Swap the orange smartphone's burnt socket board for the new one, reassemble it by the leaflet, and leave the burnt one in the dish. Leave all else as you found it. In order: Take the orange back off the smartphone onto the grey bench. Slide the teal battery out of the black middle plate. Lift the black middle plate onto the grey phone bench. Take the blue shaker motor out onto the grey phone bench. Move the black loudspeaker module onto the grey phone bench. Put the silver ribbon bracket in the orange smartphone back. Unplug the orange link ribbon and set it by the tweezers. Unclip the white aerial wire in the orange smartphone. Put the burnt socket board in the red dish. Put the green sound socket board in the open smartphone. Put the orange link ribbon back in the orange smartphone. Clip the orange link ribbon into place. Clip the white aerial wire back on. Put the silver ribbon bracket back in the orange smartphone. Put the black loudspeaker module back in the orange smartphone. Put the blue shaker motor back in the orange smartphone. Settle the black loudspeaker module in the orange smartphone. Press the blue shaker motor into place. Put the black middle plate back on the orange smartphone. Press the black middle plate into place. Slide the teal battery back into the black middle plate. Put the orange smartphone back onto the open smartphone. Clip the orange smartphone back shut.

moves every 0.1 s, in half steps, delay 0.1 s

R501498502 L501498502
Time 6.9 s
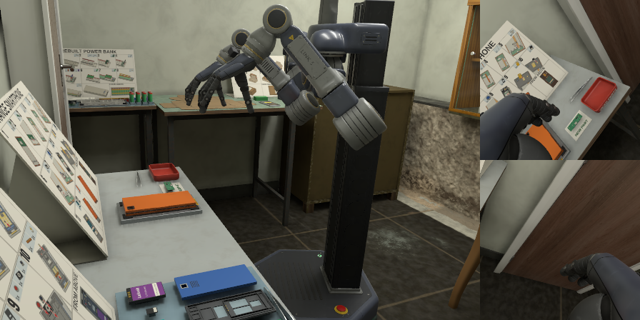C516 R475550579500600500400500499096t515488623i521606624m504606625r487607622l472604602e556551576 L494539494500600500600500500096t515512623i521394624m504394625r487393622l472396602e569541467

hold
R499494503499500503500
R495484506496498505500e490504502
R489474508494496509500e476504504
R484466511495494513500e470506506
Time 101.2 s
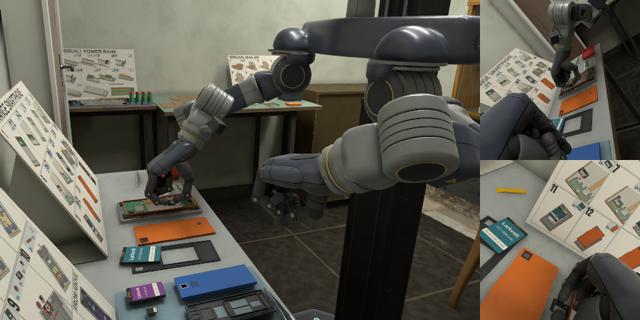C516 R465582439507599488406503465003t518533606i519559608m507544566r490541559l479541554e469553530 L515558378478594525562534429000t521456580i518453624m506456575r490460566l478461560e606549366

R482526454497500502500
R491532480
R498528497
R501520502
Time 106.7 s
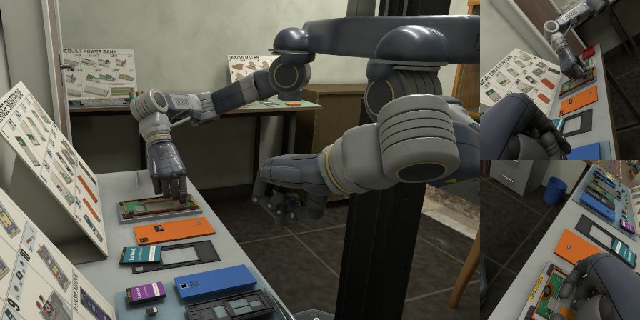C516 R468589462512599507536502407009t518530607i518563608m507543574r490540566l479539559e474551553 L515558378478594525562534429000t521456580i518453624m506456575r490460566l478461560e606549366

Rt500504498i500497498m500500497r500500497l500500498
hold
Rt500505498i500496499m500500497r500500497l501500497
Rm500500497r500500497
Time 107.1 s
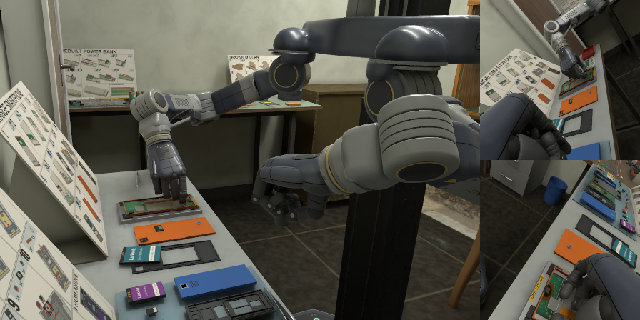C516 R468589462512599507536502407009t518530607i518563607m507543572r490540564l479539558e474551553 L515558378478594525562534429000t521456580i518453624m506456575r490460566l478461560e606549366

Rm500500497r500500497l501501498
Rm500500497r500500497l500500498
R501502502m500500497r500500497l500500498
R501498502m500500497r500501497l500500498
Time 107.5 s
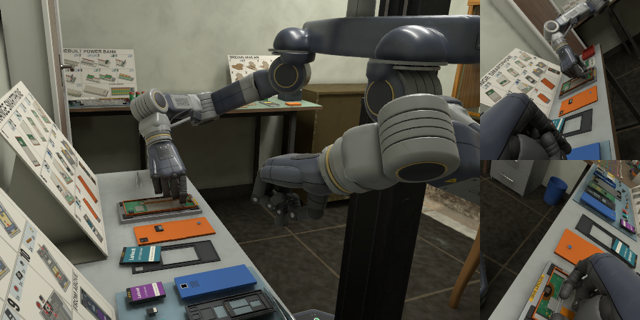C516 R468589462512599507536502407009t518530607i518563607m507543568r490540561l479540555e474551553 L515558378478594525562534429000t521456580i518453624m506456575r490460566l478461560e606549366

R499494503
R501488502m500501498l500501499
R501488502
Rr500501499l500501499
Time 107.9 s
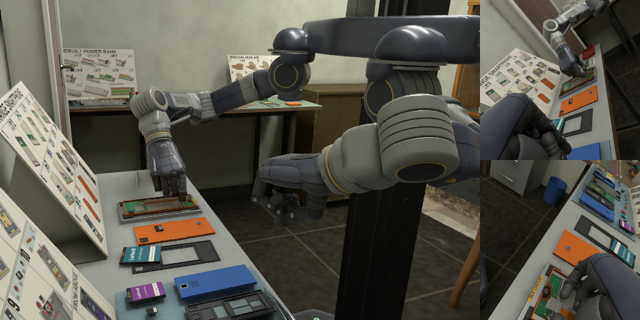C516 R468588462512599507536502407009t518530607i518563608m507544566r490541558l479540553e474550553 L515558378478594525562534429000t521456580i518453624m506456575r490460566l478461560e606549366

R502498503
hold
hold
R502486496
R502474489
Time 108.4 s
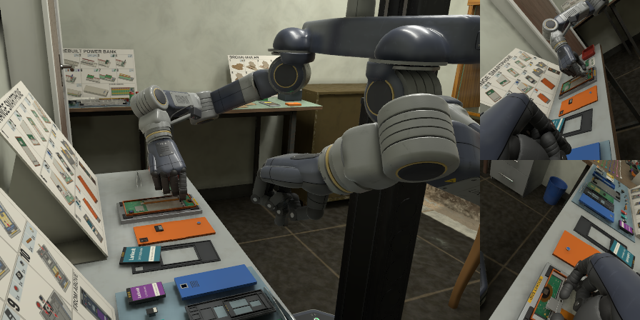C516 R468587462512599507536502407009t518530607i518563608m507544565r490542558l478541552e474550553 L515558378478594525562534429000t521456580i518453624m506456575r490460566l478461560e606549366

R506476469499496498500
R508484448498494497500e476486451
R510492427499492496500e472486432
R513498413498490494500e475490415
